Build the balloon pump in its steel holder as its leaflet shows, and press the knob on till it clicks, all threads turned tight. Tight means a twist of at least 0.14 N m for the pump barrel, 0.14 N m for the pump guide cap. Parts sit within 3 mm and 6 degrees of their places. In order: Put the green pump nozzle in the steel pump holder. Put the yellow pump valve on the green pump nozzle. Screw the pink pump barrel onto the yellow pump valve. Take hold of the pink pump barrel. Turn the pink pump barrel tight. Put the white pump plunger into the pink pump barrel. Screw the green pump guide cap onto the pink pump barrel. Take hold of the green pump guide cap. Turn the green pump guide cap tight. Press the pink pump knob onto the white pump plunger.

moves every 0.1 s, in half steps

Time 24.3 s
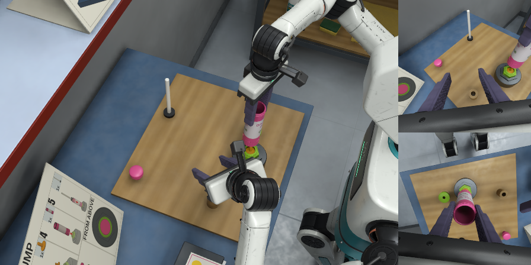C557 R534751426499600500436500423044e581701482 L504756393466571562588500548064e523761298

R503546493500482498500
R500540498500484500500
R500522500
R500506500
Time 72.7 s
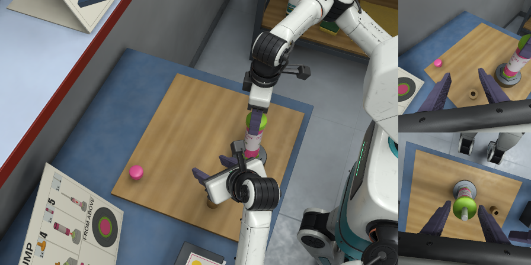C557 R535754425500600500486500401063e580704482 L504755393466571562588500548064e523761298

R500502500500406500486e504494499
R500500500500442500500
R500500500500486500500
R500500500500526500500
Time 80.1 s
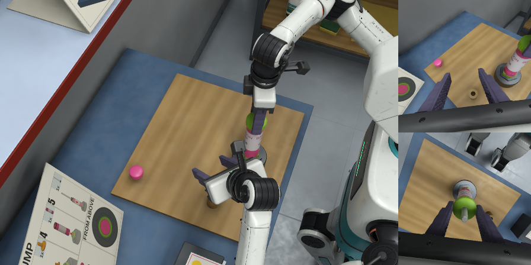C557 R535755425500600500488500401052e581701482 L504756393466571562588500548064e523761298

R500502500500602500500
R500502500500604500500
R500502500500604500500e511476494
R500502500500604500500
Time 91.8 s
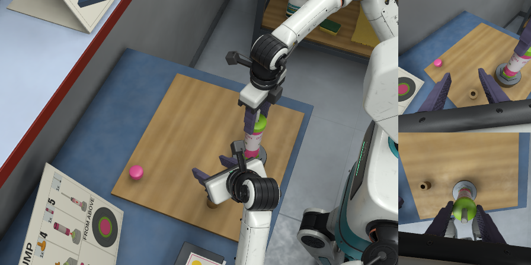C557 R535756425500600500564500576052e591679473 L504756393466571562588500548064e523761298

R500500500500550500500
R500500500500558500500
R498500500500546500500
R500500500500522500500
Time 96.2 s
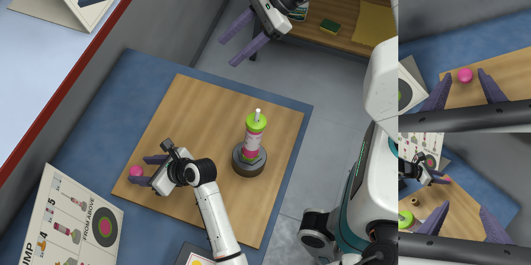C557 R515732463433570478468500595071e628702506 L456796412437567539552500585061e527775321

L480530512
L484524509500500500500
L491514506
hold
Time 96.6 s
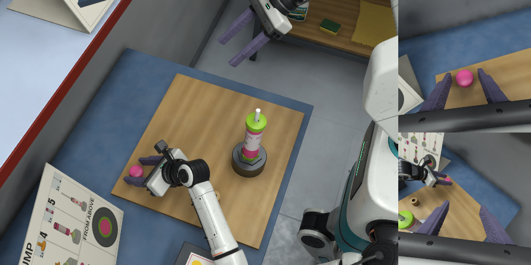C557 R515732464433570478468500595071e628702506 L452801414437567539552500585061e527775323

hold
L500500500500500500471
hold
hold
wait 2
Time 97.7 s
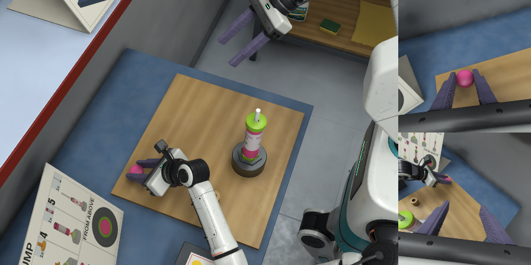C557 R515732464433570478468500595071e628702506 L452799414437567539553500585038e527775323

L506426501500516500500
L515412503500518500500
L525408505500520500500
L534410507500520500500e484470499
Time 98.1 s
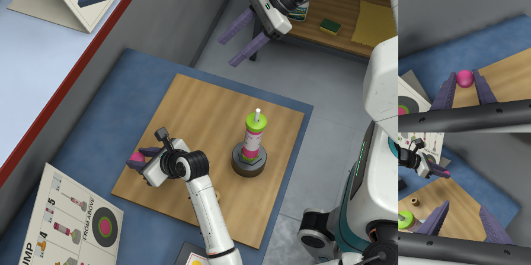C557 R515732463433570478468500595071e628702506 L455783415442567546562500578038e522767321

L542414508500520498500
L553420510500520498500
L564426512500520500500
L570434513500520500500
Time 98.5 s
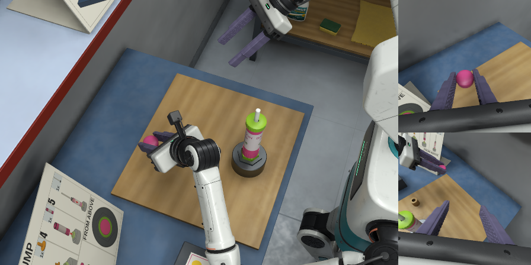C557 R515732464433570478468500595071e628702506 L467763417450567556575500567038e519761321

L576444515500520500500
L583448516500520498500
L585452516500520498500
L587454515500520500500
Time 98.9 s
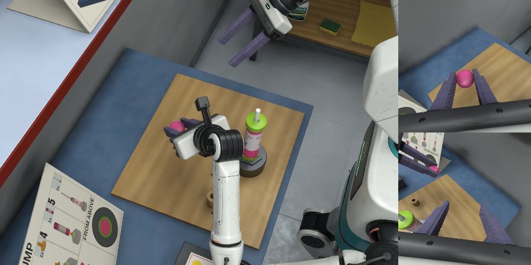C557 R515732464433570478468500595071e628702506 L485751420459567562584500554038e518756322

L587456515500520500500
L587456515500522498500
L587454515500522498500
L587454515500520500500e495474538
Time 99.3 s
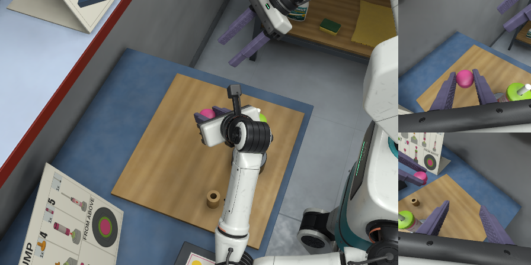C557 R515732464433570478468500595071e628702506 L505741423470567568591500541038e516751327

Re502494498 L587454515500520500500e494464530
L585456516500520498500e491450518
L582458514500520498500e492440512
L576462513500518500500e494446509
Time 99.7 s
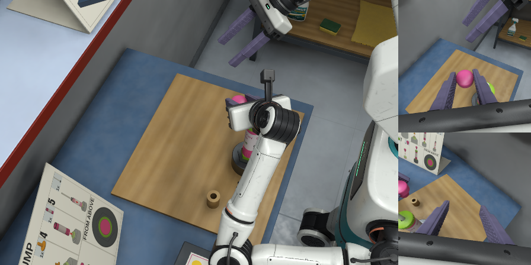C557 R515732463433570478468500595071e628702506 L523731426480567572596500527038e515741332

L563478510500516500500e498466513
L546498507500512500500
L525518505502510500500
L511530504500508498500
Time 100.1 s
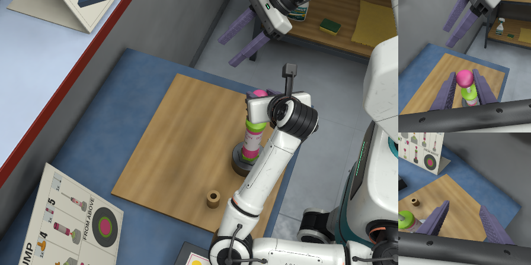C557 R515732464433570478468500595071e628702506 L534730427487567573599501517038e514738334

L502522502500504498500
L500508500500502500500
hold
hold
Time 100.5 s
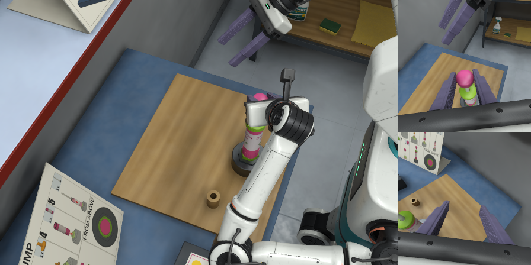C557 R515732463433570478468500595071e628702506 L535733428489567573599500515038e515741333

L500502498
L498504498
L498506498
L500510500
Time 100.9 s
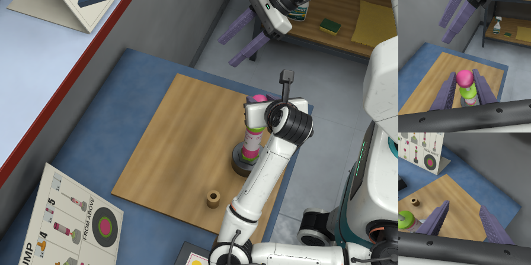C557 R515732463433570478468500595071e628702506 L534734427489567573599500515038e515741332

L500510500
L500510500
L500510500
L500512500
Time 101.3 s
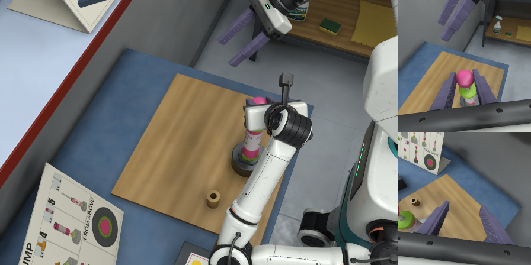C557 R515732463433570478468500595071e628702506 L534736427489567573599500515038e515743331

L500512500
L500510500
L500510500
L500512500
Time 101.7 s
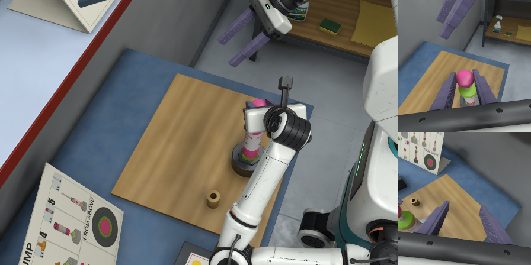C557 R515732463433570478468500595071e628702506 L534738427489567574599500515038e515745331

L500514500
L500518500
L500522500
L500528500
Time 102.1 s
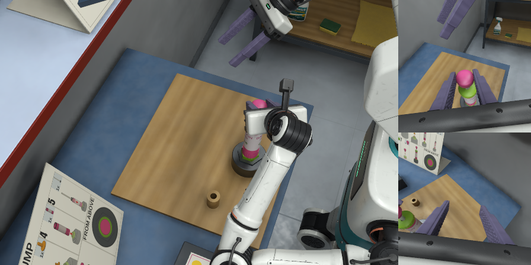C557 R515731463433570478468500595071e628702506 L534738427488565575599500515038e515746330

L498530500
L498536500
L498502500500500500500
L498502500
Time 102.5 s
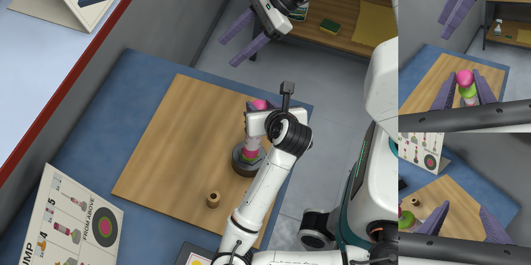C557 R515732463433571478468500595071e628702506 L534738427488564576599500515038e515747329

hold
hold
hold
hold
L498502500498500500520
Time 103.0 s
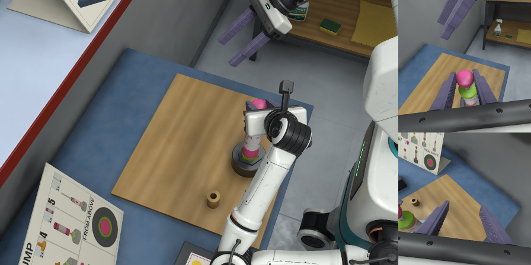C557 R515731463433570478468500595071e628702506 L534738427488564576599500515038e515747329

hold
hold
L500502500500500500500
hold
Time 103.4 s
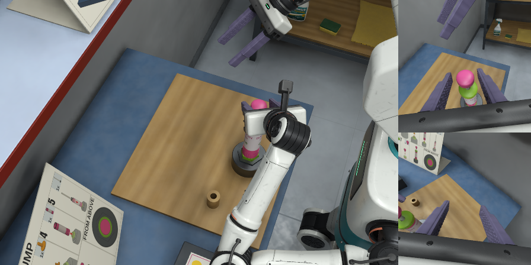C557 R515732463433570478468500595071e628702506 L534739428488564576599500515058e515747329

hold
L502482487
L503466475
L504450458
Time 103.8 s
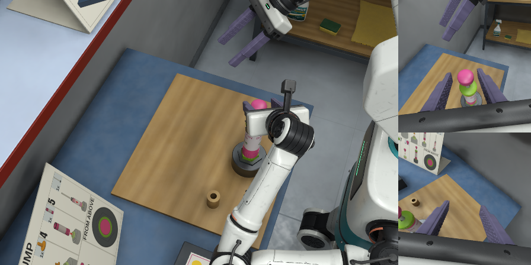C557 R515732463433570478468500595071e628702506 L535734424488564576599500515058e515744328

L501446445
L494452430
L488464419e499480433
L486472417e504478418
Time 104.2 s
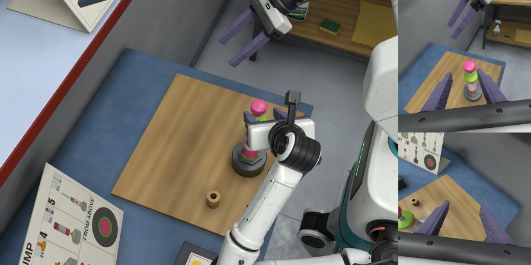C557 R515732464433570478468500595071e628702506 L533724408488564576599500515058e514738318

L487476423
L488482439
L492490459
L494494479
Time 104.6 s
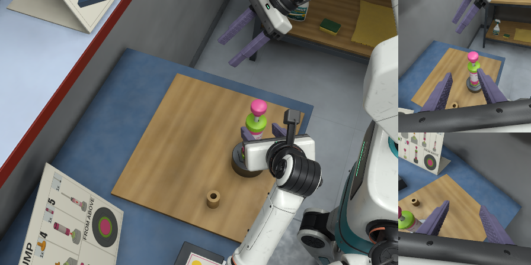C557 R515732463433570478468500595071e628702506 L531720396488564576599500515058e515737306

hold
hold
hold
hold
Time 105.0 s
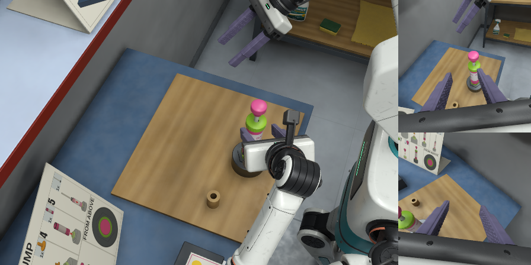C557 R515732464433570478468500595071e628702506 L530720396488564576599500515058e515737306

hold
hold
hold
hold
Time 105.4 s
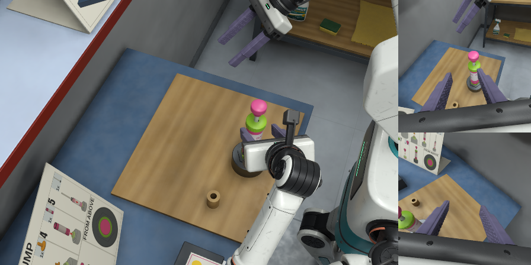C557 R515732464433570478468500595071e628702506 L530720396488564576599500515058e515737306

done
